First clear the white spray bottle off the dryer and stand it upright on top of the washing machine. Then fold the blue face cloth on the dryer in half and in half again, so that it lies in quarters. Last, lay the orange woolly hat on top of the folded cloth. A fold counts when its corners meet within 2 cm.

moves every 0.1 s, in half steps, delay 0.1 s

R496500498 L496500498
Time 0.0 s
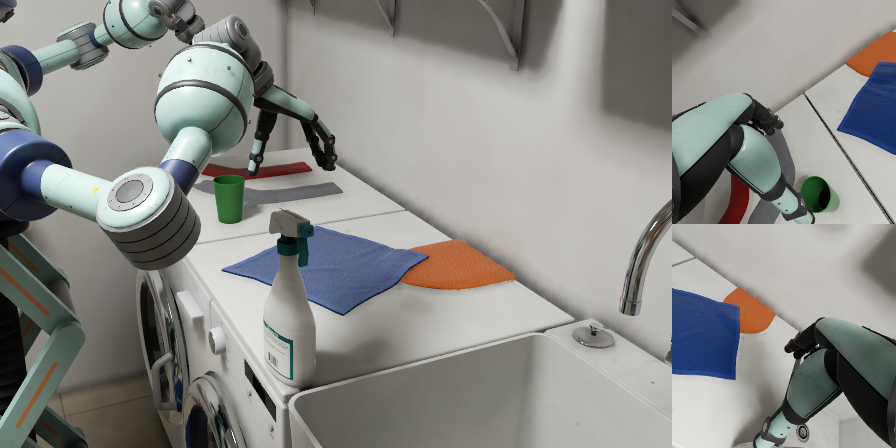C522 R485589531500600499591501542096t515488623i521606624m504606625r487607622e447579448 L444588653500600500410500457096t515512623i521394624m504394625r487393622e357568687

R492496490t500503501i500497501m500496500r500496500 L500500485496502498500t500497501i500503501m500504500r500504500
R480492476t500507501i500493501m500493500r500493500 L509504467488502497500t500493501i500507501m500507500r500507500
R466488458t500510501i500490501m500490500r500490500 L516508441478504494500t500490501i500510501m500510500r500510500
R455484440t500511500i500490500m500490500r500490500 L524512419470508493500t500494500i500505500m500510500r500510500
R449482430t500510500i500490500m500489500r500490500 L529514403465510490500t500495500i500504500m500505500r500505500
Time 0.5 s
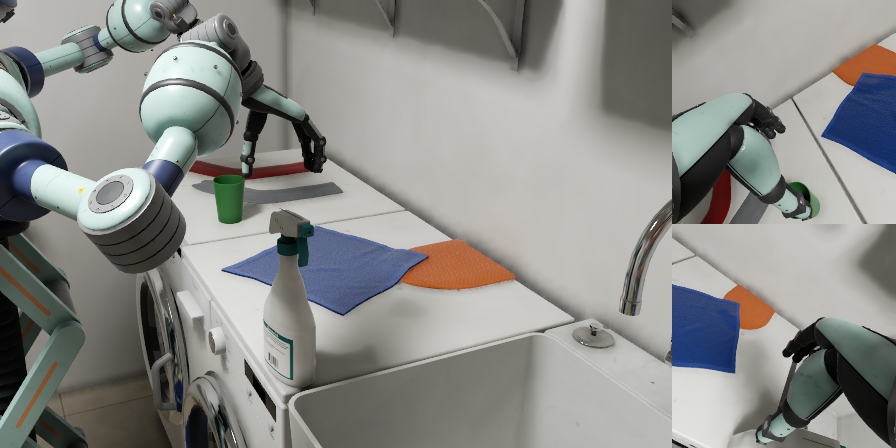C522 R480588524500600499591501542082t515499624i521594626m504596625r488596622e440577441 L448590642503599486408497461083t515503624i521404626m504404625r488404622e361571686

R448482427t500510500i500490500m500489500r500490500 L531516400463508490500t500499500i500501500m500501500r500504500
R449482428t500510500i500490500m500489500r500489500 L532518402463508490500t500490501i500506501m500502500r500502500e545536479
R449482430t500511500i500490500m500489500r500489500 L531518404464508492500t500498500i500501500
R452482436t500501500i500498500m500497500r500494500 L531518404462508491500t500498500m500501500
R458486443500500500500t500508500i500496500m500498500r500495500 L532518402463508490500t500492500i500504500m500503500
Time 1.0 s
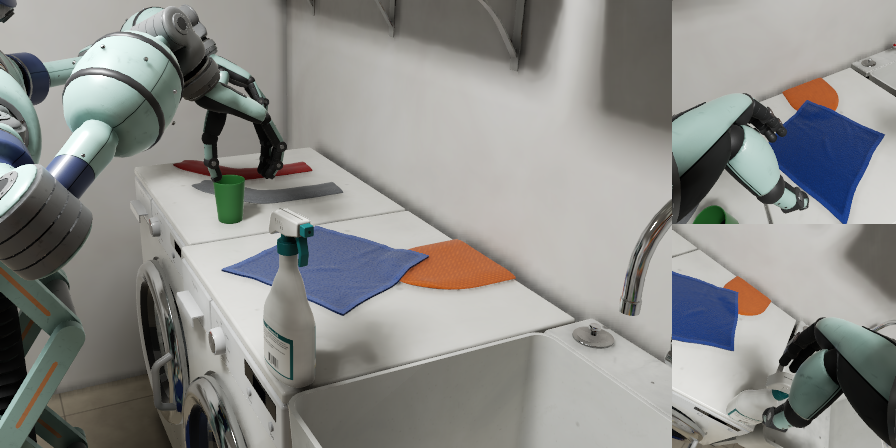C522 R467584506500600499591501542052t515513624i521580626m504580625r488580622e417571424 L458594616508589454405493469075t515497625i521407626m504408625r488408622e371580681

R468488454t500499500i500498500m500498500r500499500 L532518402463508490500t500501500i500500499m500501500
R477492465t500503500i500495500m500495500r500497500 L532520402463508490500i500500499
R485496480t500502500i500498500m500499500 L532520402465508490500i500499500m500499500e542558462
R493498490t501515498i500492499m500497499 L533520401465508490500e542558456
R497498497t500501500i500499500m500498500 L533520401463508490500e540564450
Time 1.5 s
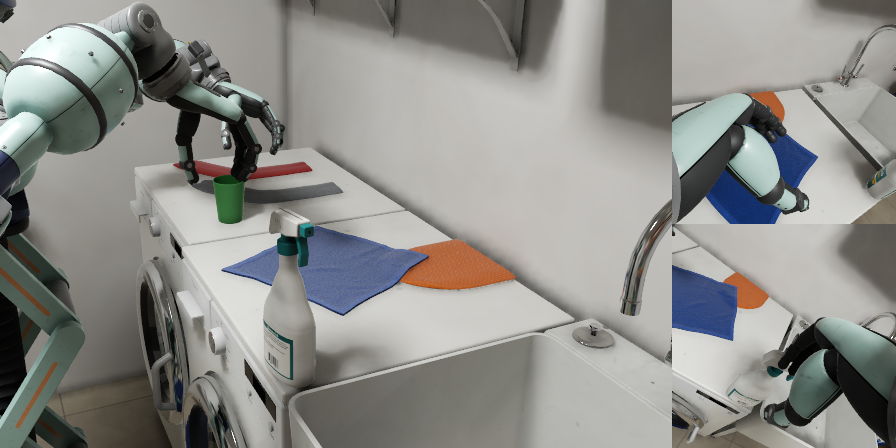C522 R462582499500600499591501542042t515519624i521575625m504577625r488576622e405568419 L467599589511569428402493479074t515498625i521408625m504409625r488408622e382593672

Rt500501500i500499500m500499500 L533522401463508490500
Rt499496500i500502500 L532522402464508492500
Rt500498500i500501500 L531520400464508492500
L531520400463508490500
Rm500499500 L532520398463508490500
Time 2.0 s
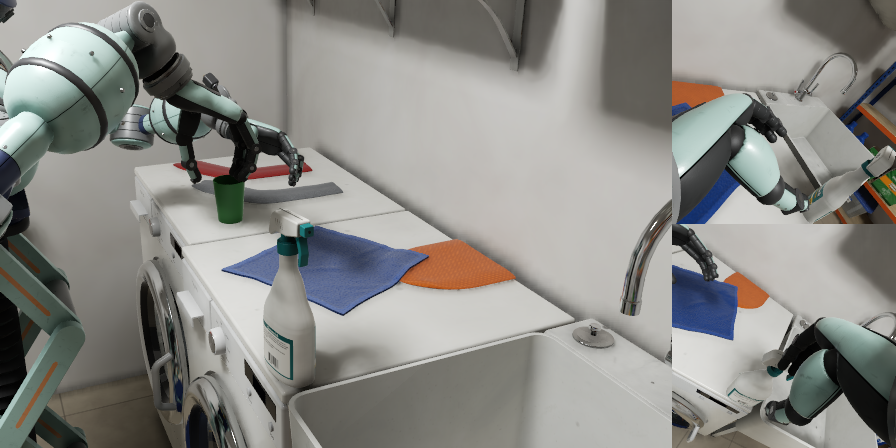C522 R462582499500600499591501542042t515518624i521575625m504576625r488576622e405568419 L477604562508540409401496489074t515498625i521409626m504408625r488408622e391612656

L531522400465508490500e530550417
L529524399468506492500e530538415
L523526407477504494500
L517526420
L511524439
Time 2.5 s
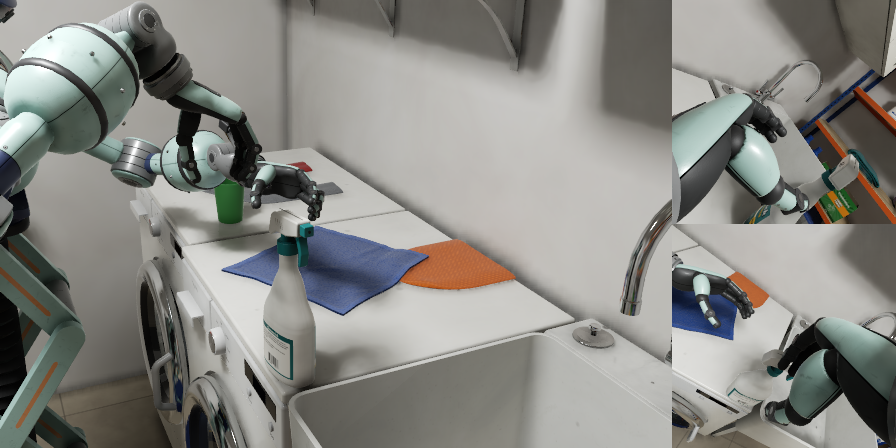C522 R462582499499600499591501542042t515518624i521575625m504575625r488576622e405568419 L485610538505517402400500495074t515498625i521409626m504408625r488408622e397623635

L502522457
L497516477
L493506490
hold
hold
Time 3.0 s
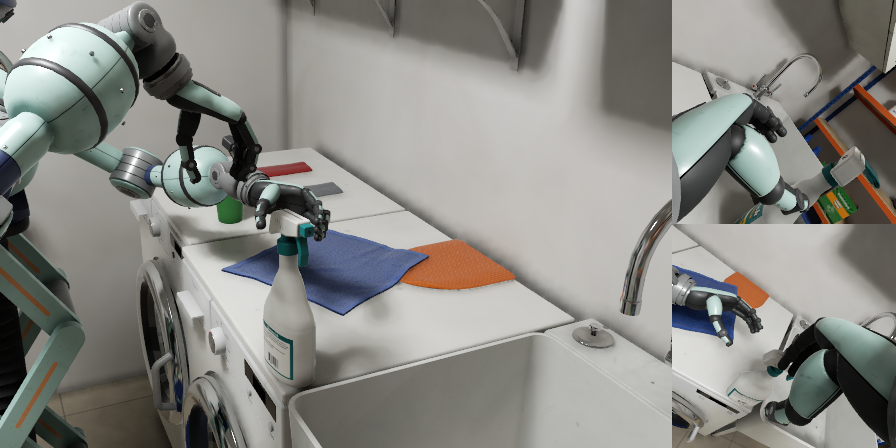C522 R462582499499600499591501542042t515518624i521575625m504575625r488576622e405568419 L486614533505517402400500495074t515498625i521409626m504408625r488408622e397625629

hold
hold
R495498496
R494498493 L491496496
hold
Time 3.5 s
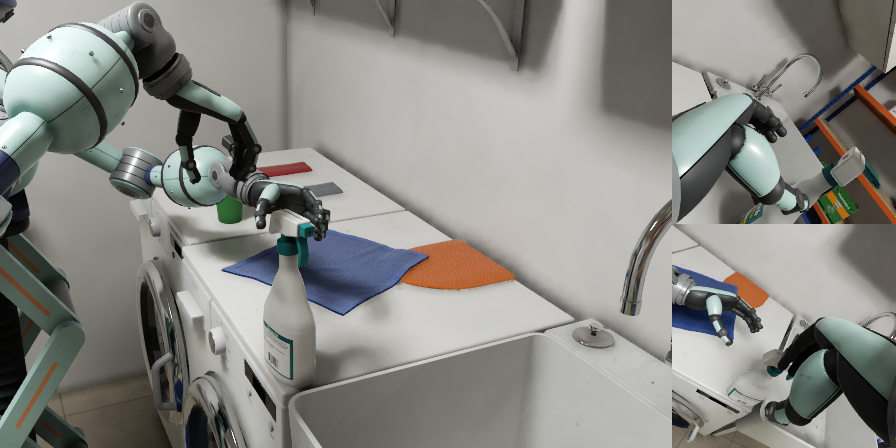C522 R462582498499600499591501542042t515518624i521575625m504575625r488576622e405568419 L486614533506518402400500494074t515498625i521409626m504408625r488408622e397625629

R495498496
hold
hold
L493502481
L493506462m500502500r500502500
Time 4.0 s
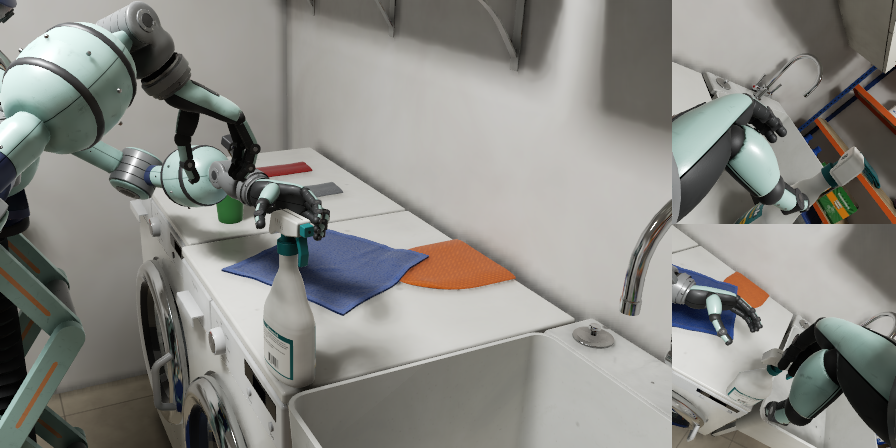C522 R462582498499600499591501542042t515518624i521575625m504575625r488576622e404568419 L486614532506517402400500494074t515498625i521409626m504408625r488408622e398625629

L494512438t500496500i500504500m500505500r500505500e525482465
L496516423m500505500r500505500e532470460
L497516415i500504500m500505500r500505500e533468452
L496514417t500497500i500504500e531468448
L496512428t500497500e526470453
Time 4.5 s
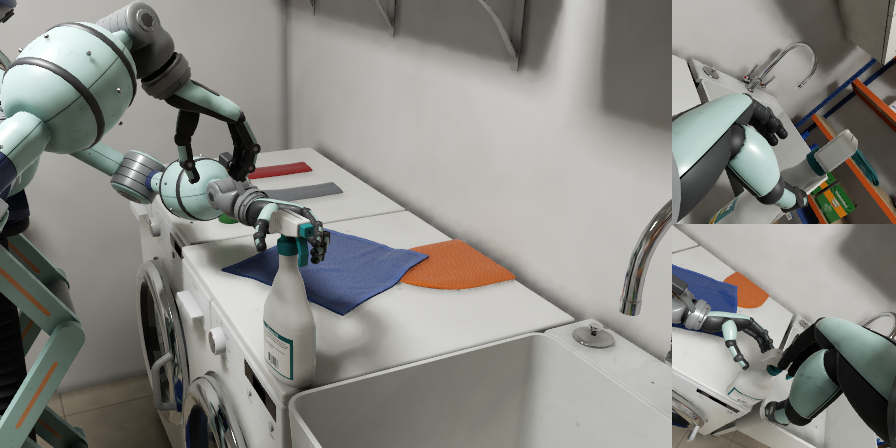C522 R462582498499600499591501542042t515518624i521575625m504575625r488576622e405568419 L487618513505517402400500495065t515494625i521414626m504415625r488414622e402623616

L495508440t500501500i500499500e521472459
L495506454t500494500i500503500m500502500e519472469
L494504466t500500499i500501500m500501500
L495502482t500499500
Lt500501500m500499500
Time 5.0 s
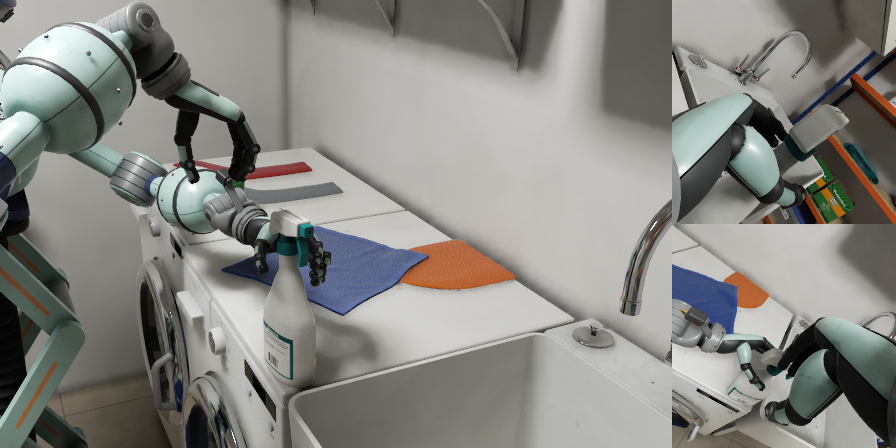C522 R462582498499600499591501542042t515518624i521575625m504575625r488576622e404568419 L488620503505517402400500495060t515491624i521416626m504416625r488415622e404621607

hold
Lt500498500i500501500m500502500r500502500
Lt500495500i500505500m500506500r500505500
Lt500492500i500508500m500509500r500508500
Lt500490500i500510500m500510500r500510500
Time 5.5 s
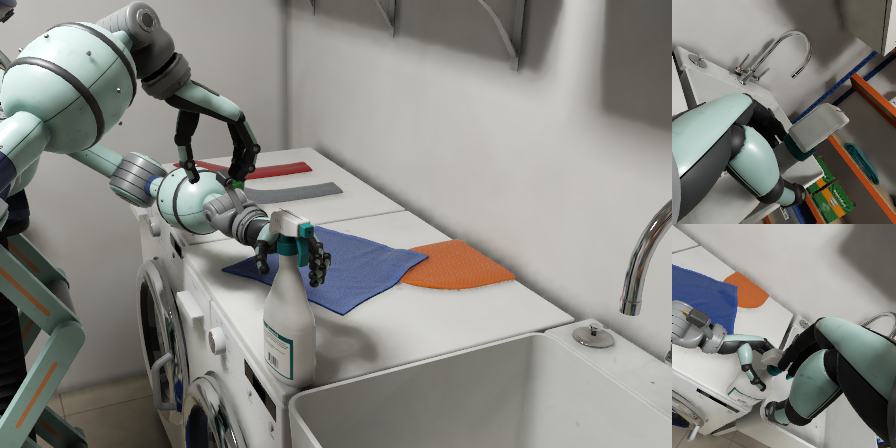C522 R462582498499600499591501542042t515518624i521575625m504575625r488576622e404568419 L488620503506517402400500494051t515487625i521421626m504421625r488420622e404621607

Lt500489500i500510500m500511500r500511500
Lt500490500i500511500m500511500r500511500
Lt500490500i500511500m500511500r500511500
Lt500490500i500506500m500505500r500499500
Lt500500499i500503500r500500499
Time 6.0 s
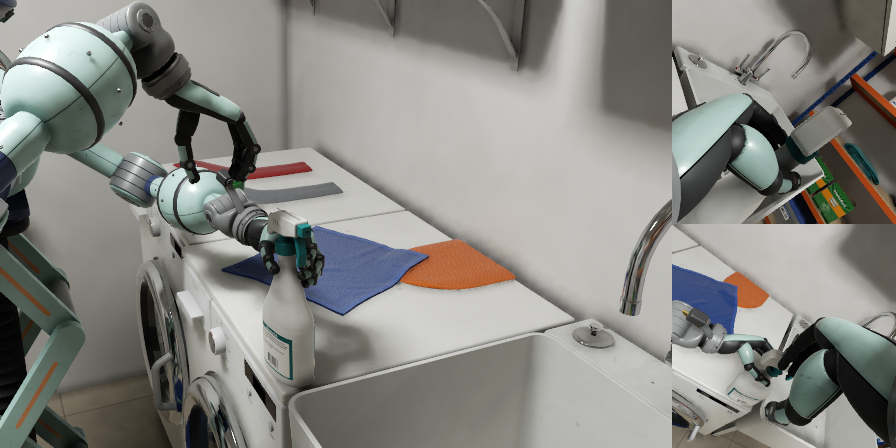C522 R462582498499600499591501542042t515518624i521575625m504575625r488576622e404568419 L488620503506517402400500494022t515474625i521437626m504437626r487430623e404621607

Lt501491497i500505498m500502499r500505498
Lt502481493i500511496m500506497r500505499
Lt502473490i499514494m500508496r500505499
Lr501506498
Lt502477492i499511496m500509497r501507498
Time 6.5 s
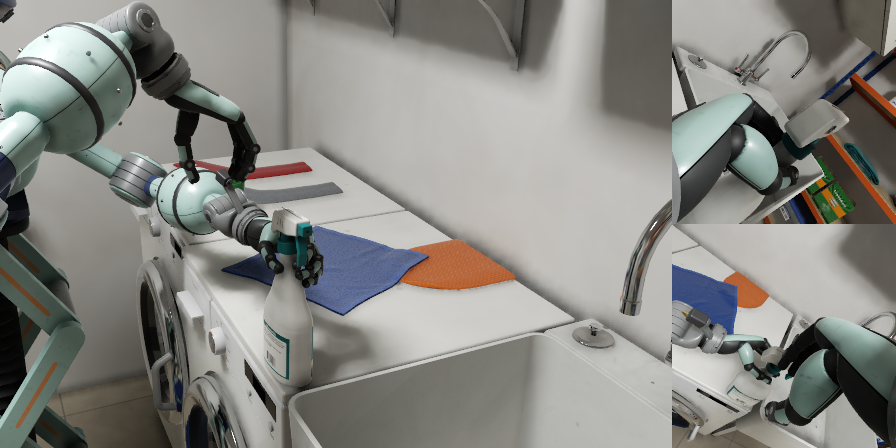C522 R462582498499600499591501542042t515518624i521575625m504575625r488576622e404568419 L488620503506518402400501494004t516462621i520445622m504441623r487430622e404621607

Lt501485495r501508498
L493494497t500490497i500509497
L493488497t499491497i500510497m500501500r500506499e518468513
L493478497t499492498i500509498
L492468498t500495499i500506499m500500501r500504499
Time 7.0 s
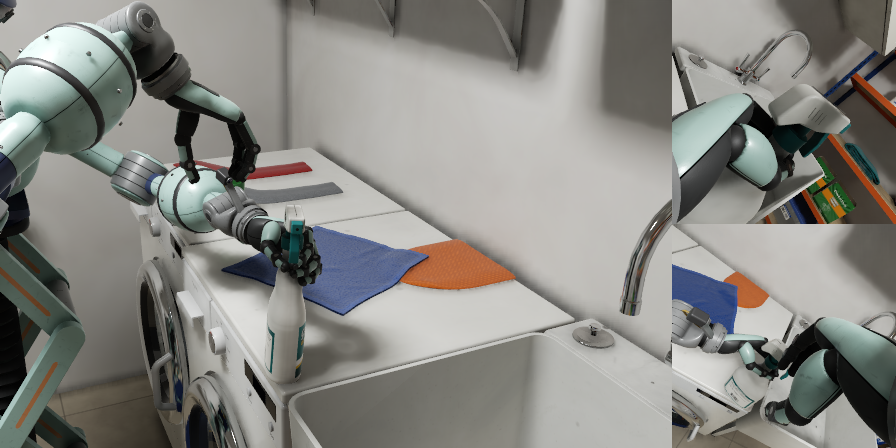C522 R462582498499600499591501542042t515518624i521575625m504575625r488576622e405568419 L488618503506518402400500494000t515458621i520448623m504447622r488436620e405619608

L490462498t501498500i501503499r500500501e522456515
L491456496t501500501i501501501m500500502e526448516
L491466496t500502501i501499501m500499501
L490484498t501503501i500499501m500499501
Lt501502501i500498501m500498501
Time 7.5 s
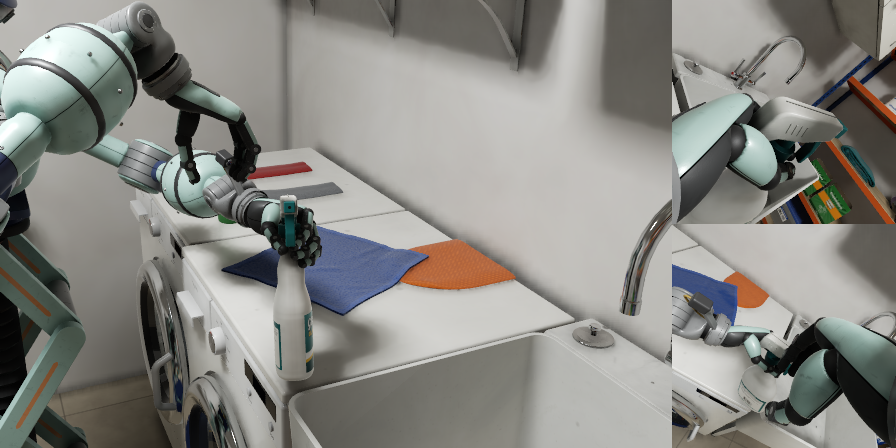C522 R462582498499600499591501542042t515518624i521575625m504575625r488576622e405568419 L488611503506517402400500494002t514464623i521447624m504446624r488435622e408615610

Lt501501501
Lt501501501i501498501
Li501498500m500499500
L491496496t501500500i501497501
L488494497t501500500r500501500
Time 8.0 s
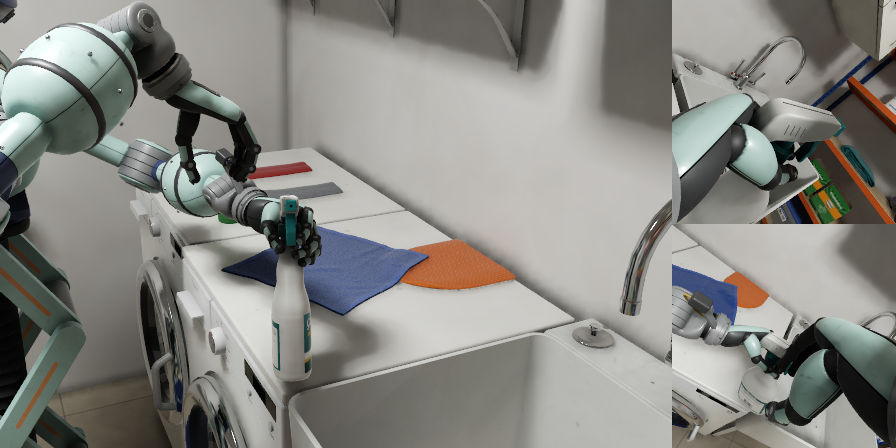C522 R462582498499600499591501542042t515518624i521575625m504575625r488576622e405568419 L488611503506518402400500494006t515467624i521446624m504444625r488435622e408615610

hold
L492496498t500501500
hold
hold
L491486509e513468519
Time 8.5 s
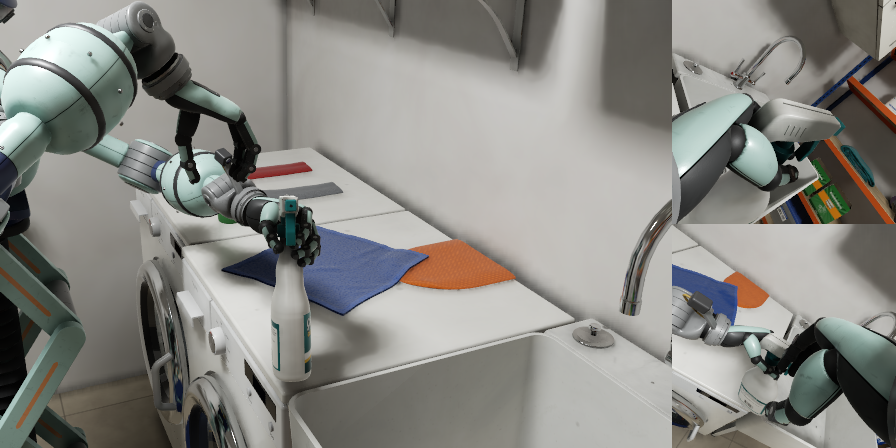C522 R462582498499600499591501542042t515518624i521575625m504575625r488576622e405568419 L488611503506518402400500494008t515468624i521446625m504444625r488434622e408615610

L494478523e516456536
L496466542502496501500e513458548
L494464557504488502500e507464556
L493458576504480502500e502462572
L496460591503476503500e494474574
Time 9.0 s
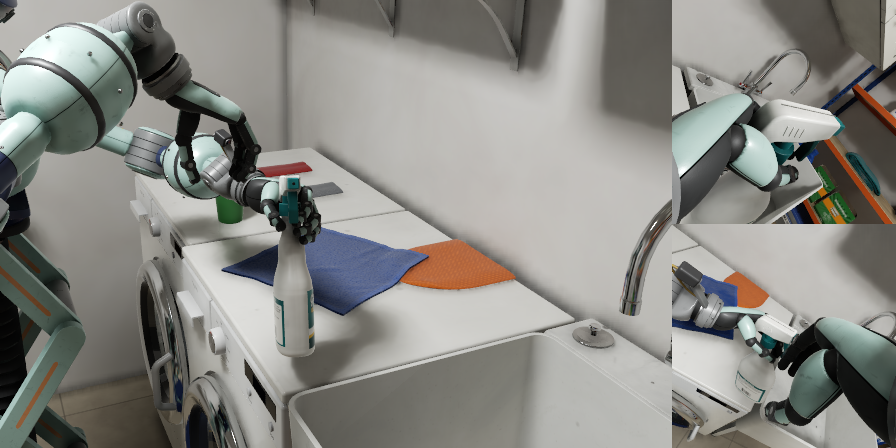C522 R462582498499600499591501542042t515518624i521575625m504575625r488576622e404568419 L488604515514519403401499486008t515468624i521446625m504444625r488434622e408609622

L498468600503474503500e483494569
L497476602505474504500e477504564
L498486605505474503500e473506563
L498492605505474503500e472506560
L498496605505472504500e470506556
